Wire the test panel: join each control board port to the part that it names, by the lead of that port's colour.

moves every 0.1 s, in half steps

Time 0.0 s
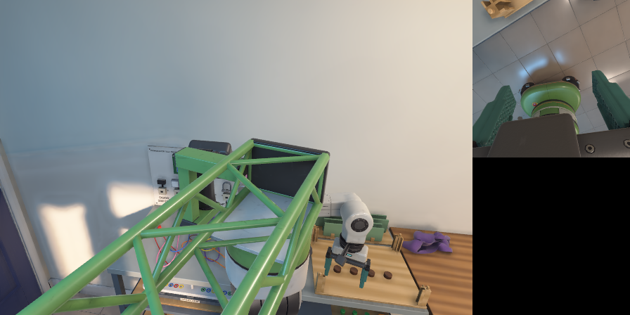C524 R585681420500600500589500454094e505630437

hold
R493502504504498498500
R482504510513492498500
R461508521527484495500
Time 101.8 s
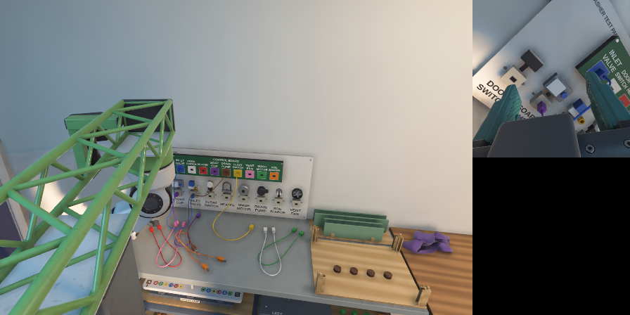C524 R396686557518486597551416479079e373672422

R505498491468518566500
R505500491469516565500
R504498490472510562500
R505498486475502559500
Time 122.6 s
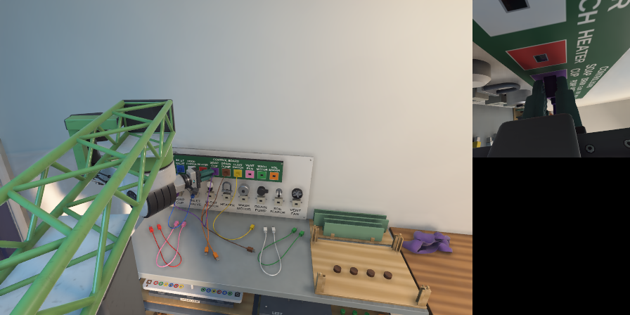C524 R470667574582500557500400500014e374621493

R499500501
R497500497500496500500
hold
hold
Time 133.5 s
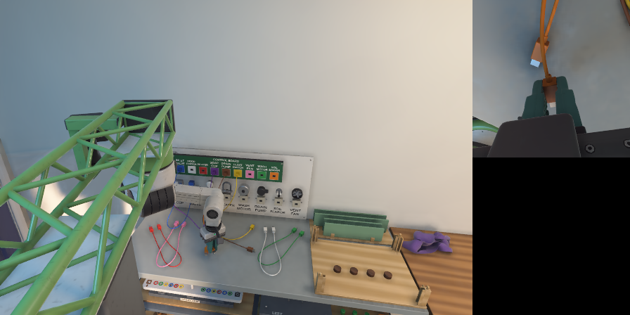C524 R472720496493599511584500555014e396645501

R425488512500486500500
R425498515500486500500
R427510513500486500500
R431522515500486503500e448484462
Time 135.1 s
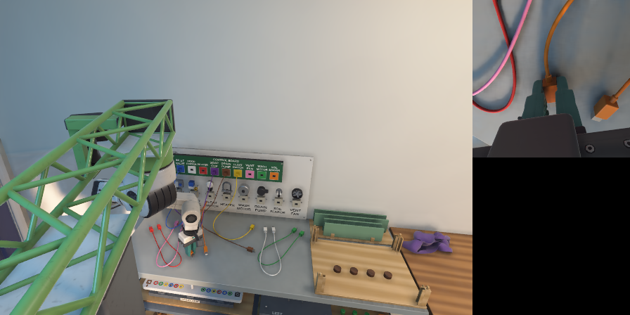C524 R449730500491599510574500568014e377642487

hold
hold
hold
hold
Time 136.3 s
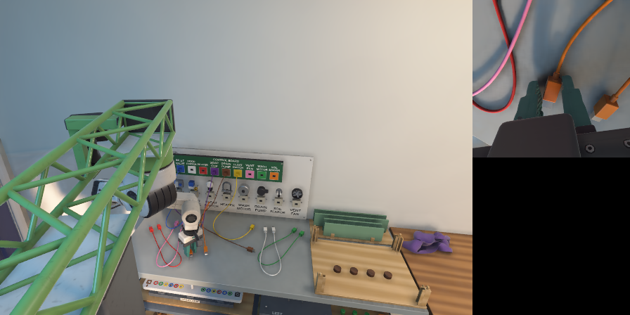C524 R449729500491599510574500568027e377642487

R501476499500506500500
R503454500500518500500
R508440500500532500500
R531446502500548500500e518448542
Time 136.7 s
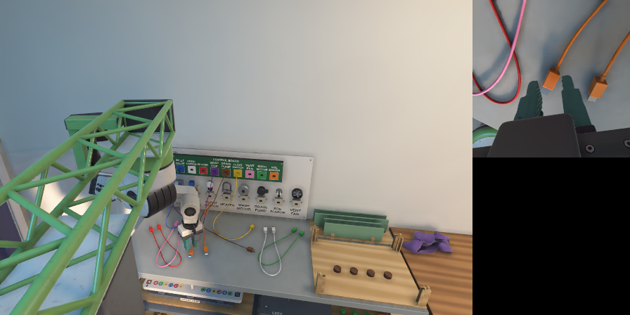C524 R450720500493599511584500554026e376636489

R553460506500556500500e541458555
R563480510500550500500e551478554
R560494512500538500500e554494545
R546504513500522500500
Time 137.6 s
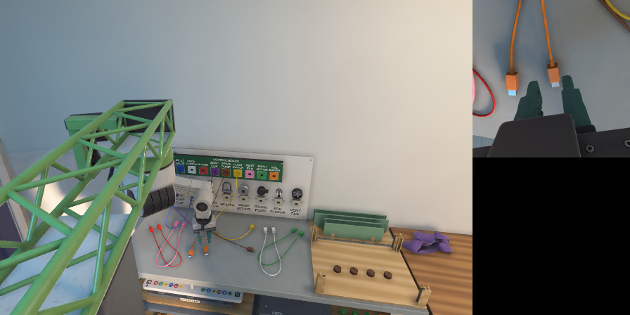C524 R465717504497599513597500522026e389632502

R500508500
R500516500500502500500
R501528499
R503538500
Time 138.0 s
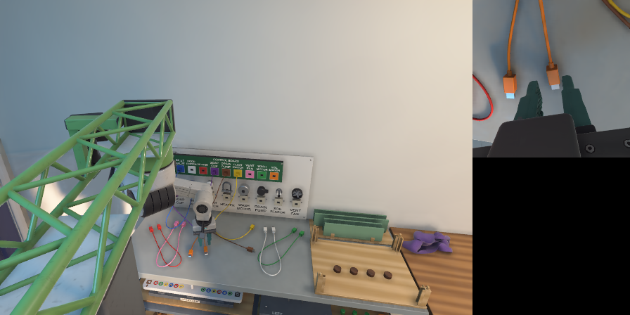C524 R465720503497599513598500521026e389634501

R501544501e508522497
R500542500501500499500e508520497
R499530499
R500518500
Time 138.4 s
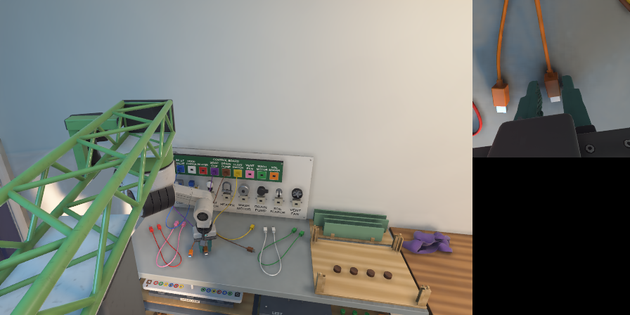C524 R465728504497599514598500521026e390638501

hold
hold
hold
R501500499500500500473
hold
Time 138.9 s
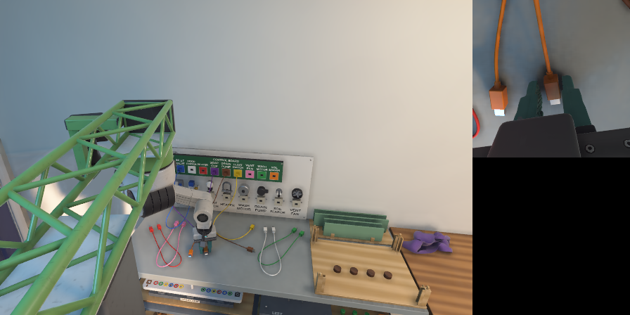C524 R465729504498599514598499521026e390639500

hold
hold
hold
hold
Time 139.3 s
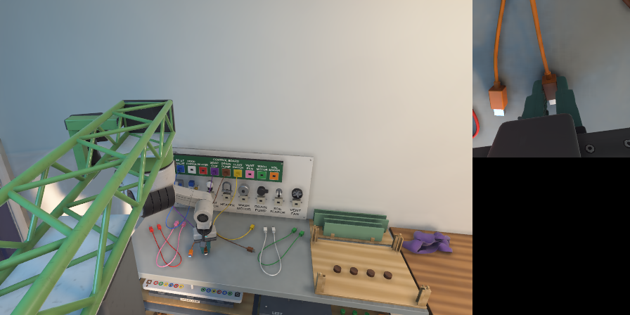C524 R465729503498599514598499521015e391639500

hold
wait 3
R499488501
R496476504500504500500
R492460509500516500500
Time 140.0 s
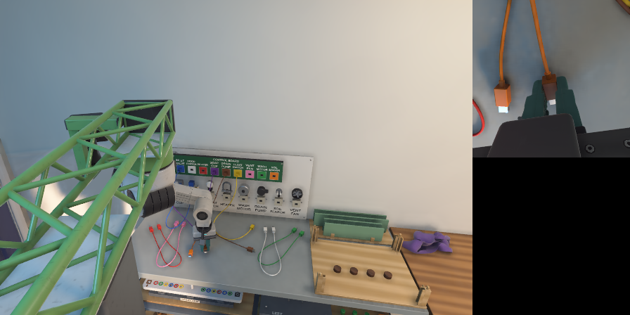C524 R465726504498599514598499519015e390637501

R483450515500530500500
R465456519500546500500e469422501
R450474524500556500500
R446486526500558500500
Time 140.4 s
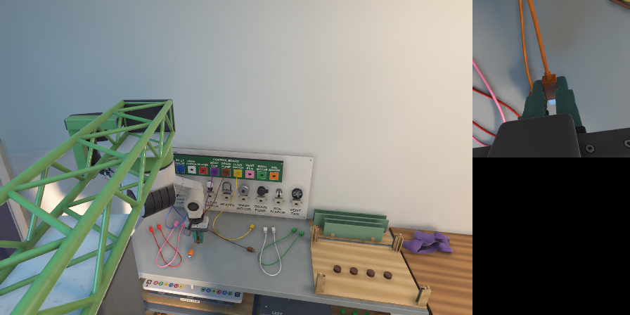C524 R458719508502599514599500490015e383623500

R450492524500556500500
R455498524500554500500e480444489
R457506525500552500500e497436506
R457514525500550500500e509438511
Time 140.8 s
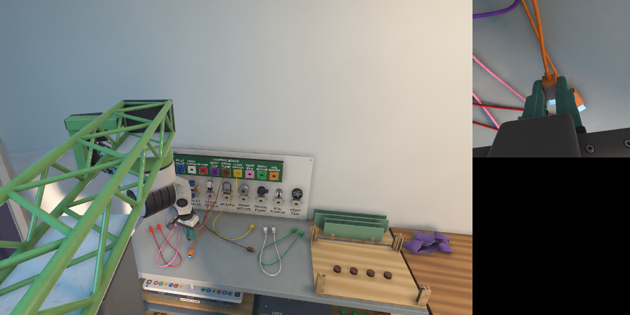C524 R447719514508599512585500448015e379610499

R457518525500546500500e516450512
R468534519500540500500e501498501
R479546513500532500500
R487540507500518500500e478556479
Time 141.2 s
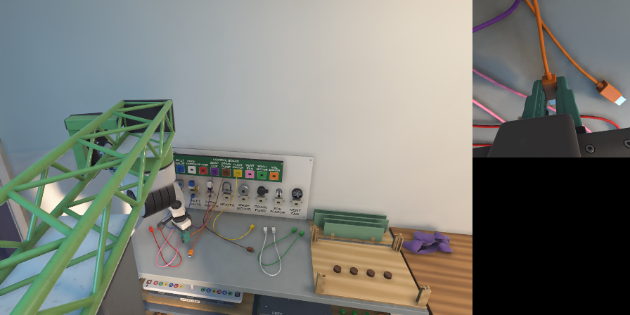C524 R441727518510599509568500427015e380607499

R493526504e475548477
R497512500
R500502500503502500500
hold
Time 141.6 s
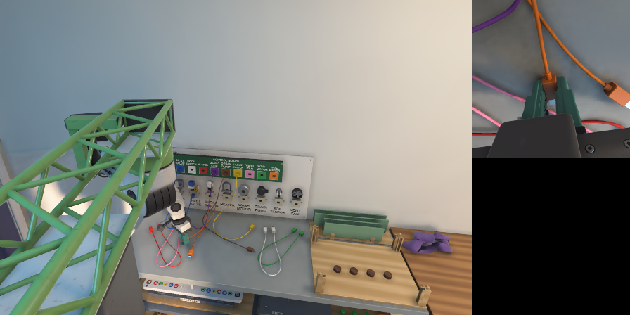C524 R440729518511599510567500426015e377613496

R501500499500500500500
R501500499499500501510
hold
R500498500500500500500
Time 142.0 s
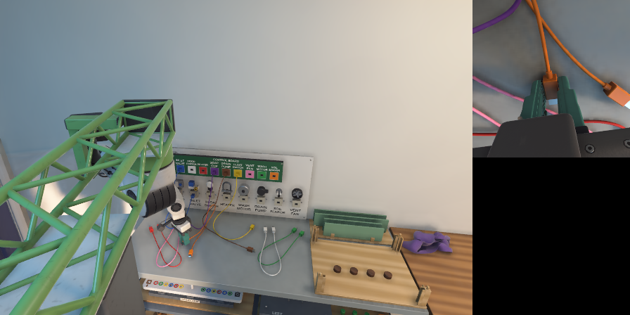C524 R440729518510599509567500426018e377613497

hold
hold
R500500500
hold
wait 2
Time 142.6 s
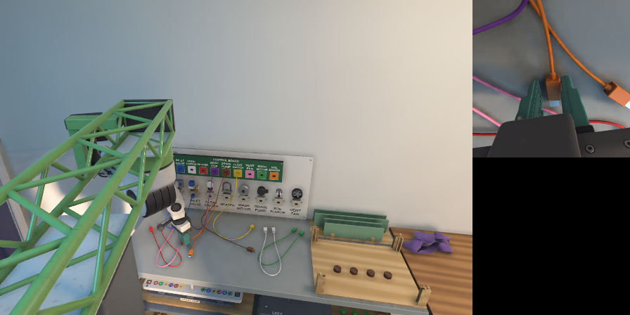C524 R440729518510599509567500426025e377613497

Re488512489
Re474538470
Re466554457
Re466564449
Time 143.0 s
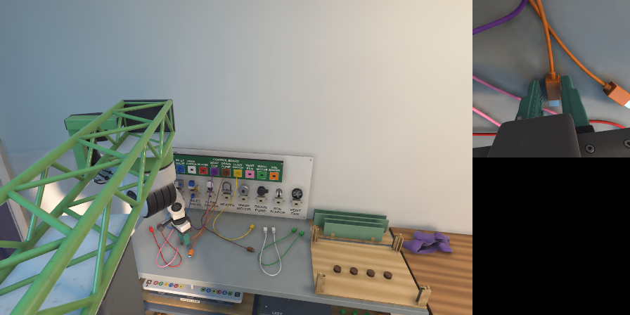C524 R440729518510599509567500426025e373620491

Re470568447
Re476568447
Re482568447
Re489570445
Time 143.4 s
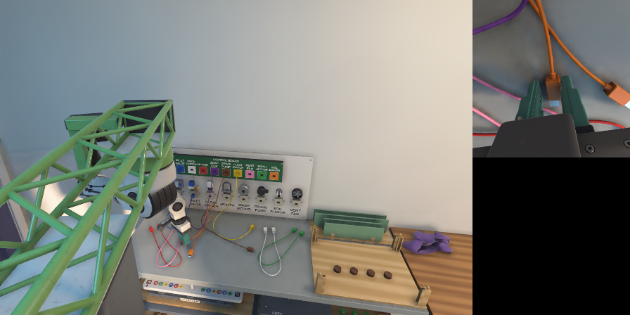C524 R440729518511599509567500426025e367634480

Re494572445
Re501572446
Re507572446
R500498500500500500505e513568449
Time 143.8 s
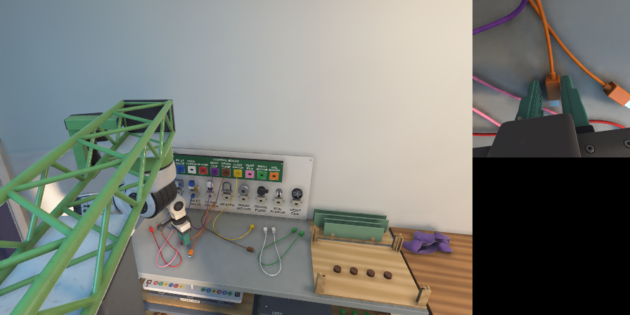C524 R440729518511599509567500426025e367649468

R501486499e512552459
R500468497e502520477
R501462496504512496500
R504466493507530490500
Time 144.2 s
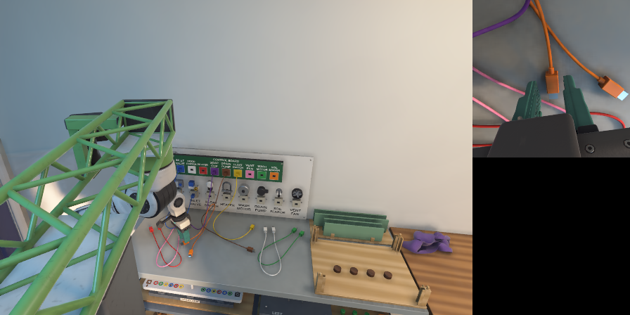C524 R440725517511599509566500425030e368655462

R508472486508546488500
R509474484510556490500
R508474483510560493500
R508474480508564497500
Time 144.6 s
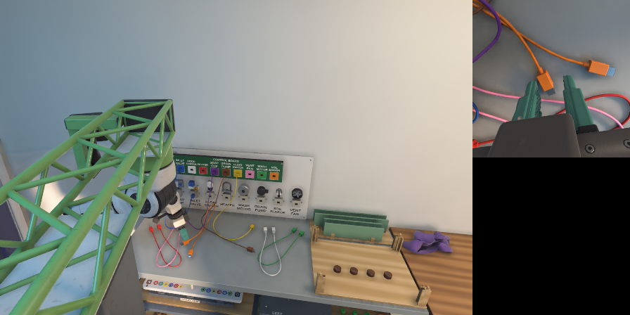C524 R442718514523597509532502405030e363649460

R511478477504566501500
R512482478502566504500
R512486478499566504500
R512490478496568504500
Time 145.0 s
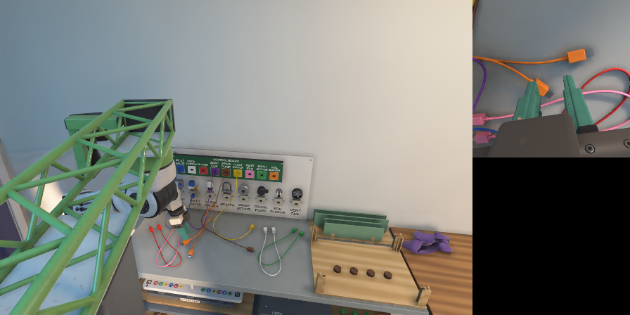C524 R444714510523597500484504401030e362641467

R512494478494568503500
R509496479493568499500
R509496479491566497500
R511498480490566496500
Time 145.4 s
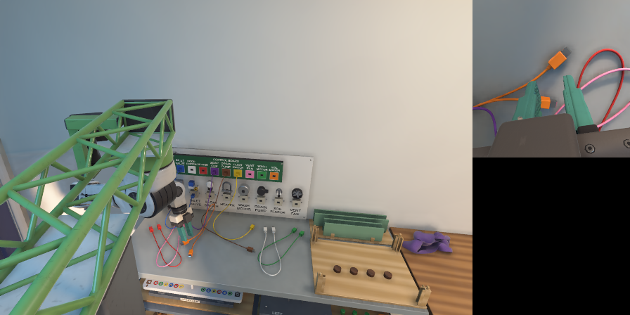C524 R446713505519597484439499421030e365636475

R511500483490562490500
R507502484491556489500e516494526
R505510486494540492500
R504520490496520496500
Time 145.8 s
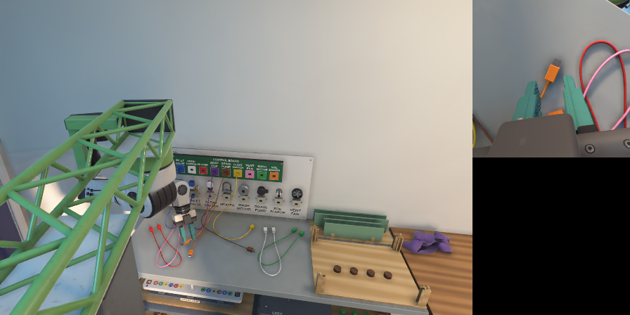C524 R448714502516594471413500451030e369635481

R503518494497508497500
hold
hold
hold
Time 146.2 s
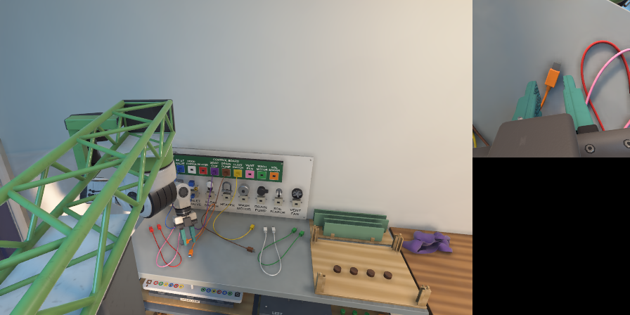C524 R449716501516594469411500454030e370637481

R501508499494500497507
R501518496487502493500
R503528494477504489500
R501534496471506487500
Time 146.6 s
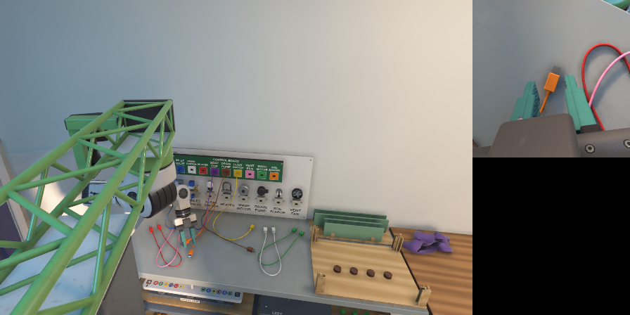C524 R449720500520590461410500456037e371641481

R503538497471508487500
R503536497473506488500
R501528499484504493500
R500518500494502497500
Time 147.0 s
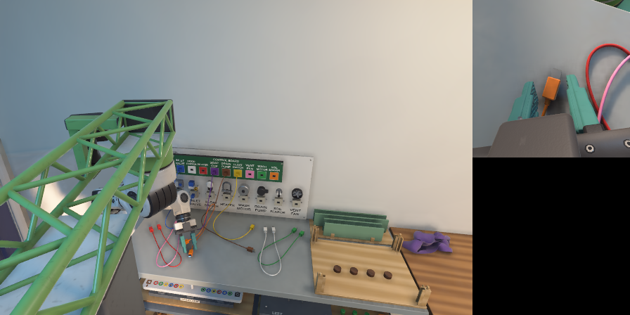C524 R449727500525579444409500460037e377650482

R500508500
hold
hold
R500498500501500501463
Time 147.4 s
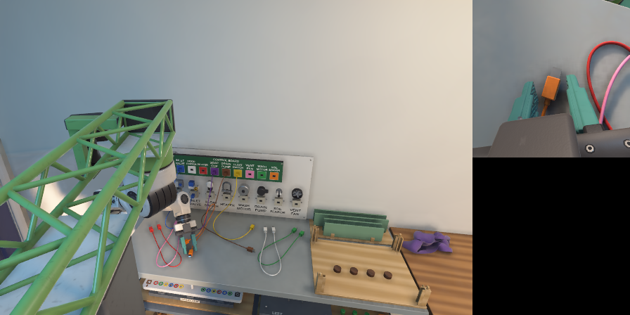C524 R449728500524579444408500460037e378650482

hold
R500500500500500500500
hold
hold
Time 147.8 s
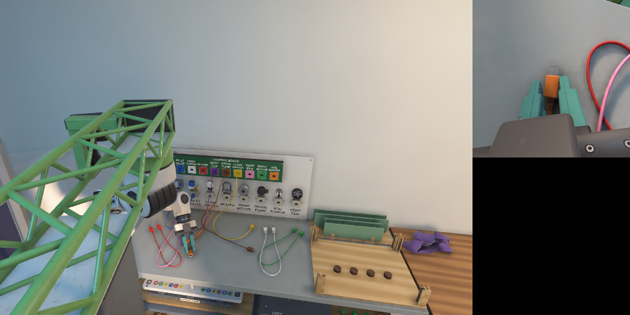C524 R449728500524579444408500460021e378650482

hold
hold
hold
hold
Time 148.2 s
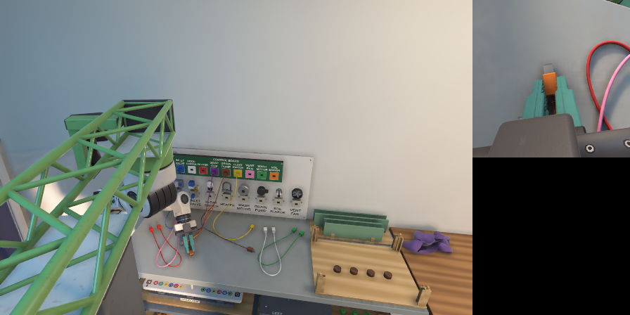C524 R449728500524579444408500460014e378650482

hold
hold
hold
hold
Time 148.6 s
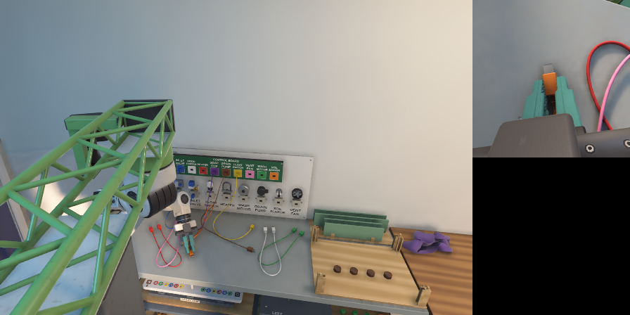C524 R449728500524579444408500460014e378650482

hold
R503496489500492500500
R505490477501482501500e475496474
R512484461501468501500e459498450
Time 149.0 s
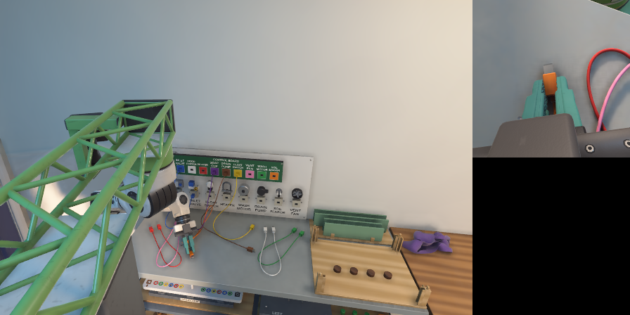C524 R450728498527580446411499454014e375650480

R520478450501454501500e453504428
R540480452503446500500e461512425
R558486462503444500500
R569492471503446503500
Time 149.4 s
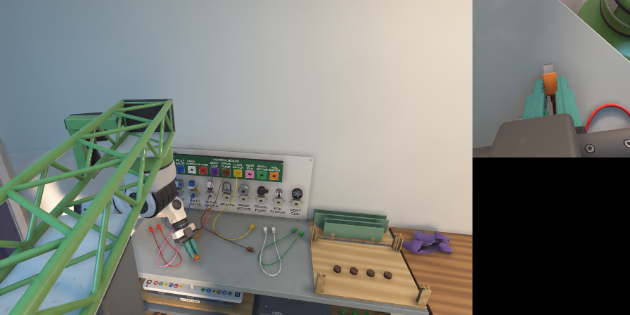C524 R458724488544581461433500425014e368652465

R571492477502450504500
R573490481502456507500
R573488487500460508500
R573482495502462510500
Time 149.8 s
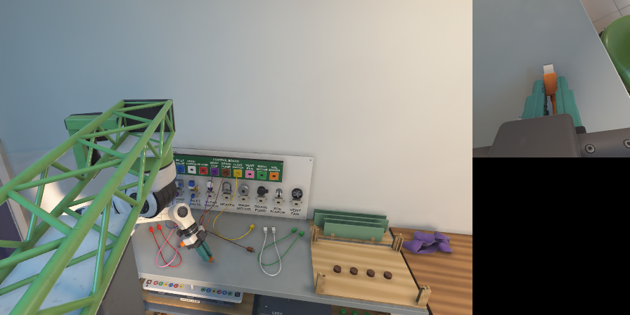C524 R473722484550583478461499408014e370657463

R572480499502464510500
R572476502500464511500
R571474504500462511500
R565466507502462510500
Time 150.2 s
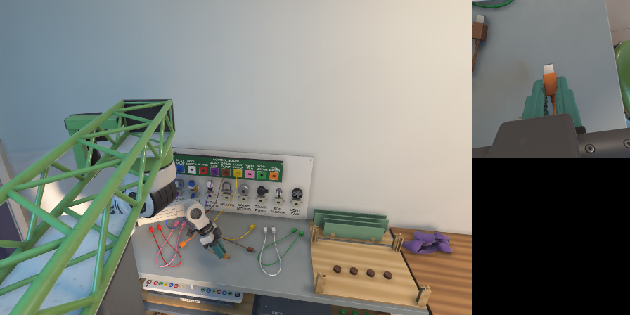C524 R488717485548588492487498401014e380665470

R558458508502462510500
R554448510500462511500
R550444511500464511500
R546446510502466510500
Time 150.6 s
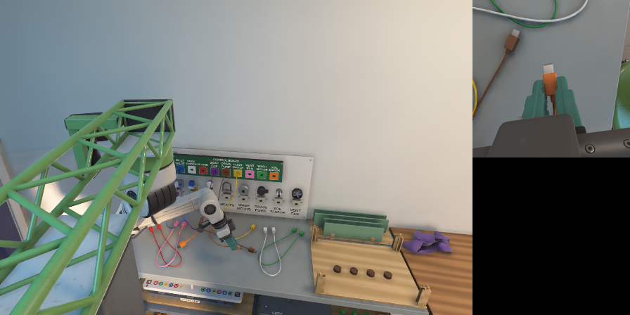C524 R500707487541591504514498401014e395673477

R540452510502468507500
R531466508500476506500
R518478504502486504500
R509490503
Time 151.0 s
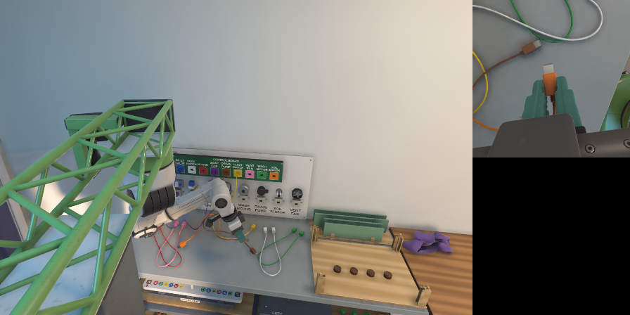C524 R506700488536593511531500405014e408675483

R503496500500498500500
hold
hold
hold
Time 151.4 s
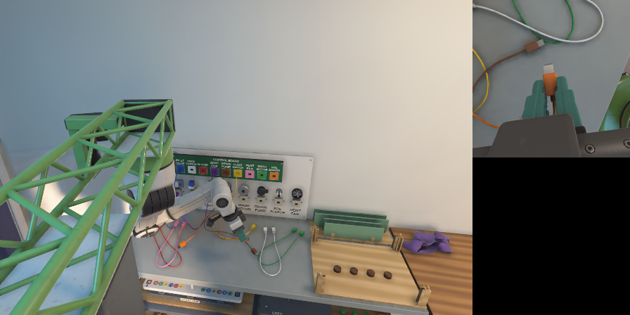C524 R507699489535593512533500405014e409676483

hold
R500490500500498503500
R501478501499496504500
R503460503495490506500e534486534
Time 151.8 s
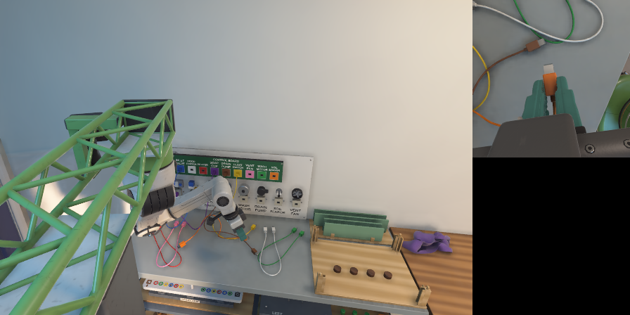C524 R507697489534593512534500406014e411675485

R503444503492486509500e539458561
R503434503490484510500e541430582
R504430504492484512500e539414587
R504430504492484512500e541406582
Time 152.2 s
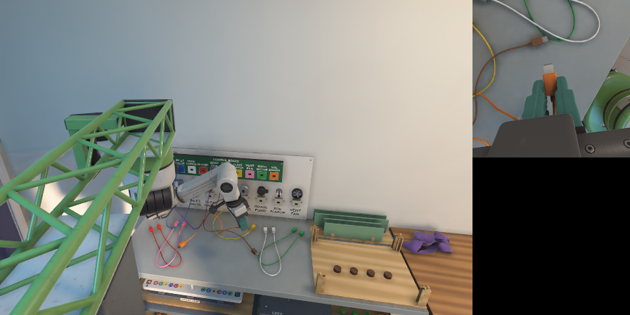C524 R507684489526596510544497410014e419662500

R506428503490484510500e537400574
R504428501490484510500e534398563
R503430503490484510500e528394552
R504430504490482510500e524390545
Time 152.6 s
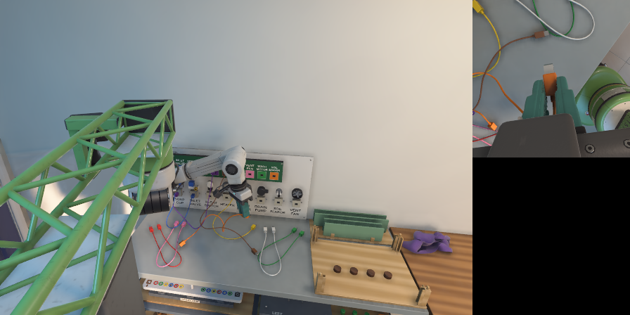C524 R508669490517598506555496416014e426641514

R504430504489482512500e524388536
R504430501489484512500e518390528
R503430503490484510500e513386518
R503430503492484512500e510386512
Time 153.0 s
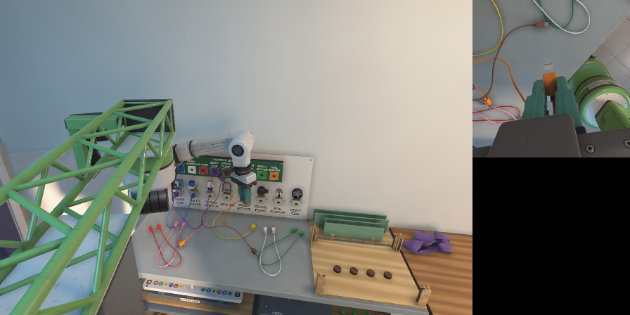C524 R509656491509600501564495423014e430617520

R504430504492482512500
R506430503490482510500e513408498
R506430503490484510500e507396493
R503428503490484510500e510414490
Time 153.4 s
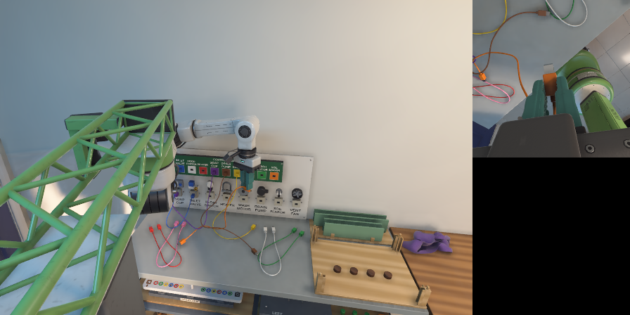C524 R510639491500600495575496434014e433595520

R503430503490484510500e511430488
R503430503492482512500e511430486
R503430503492482512500e514440485
R504436504490484510500e515454487
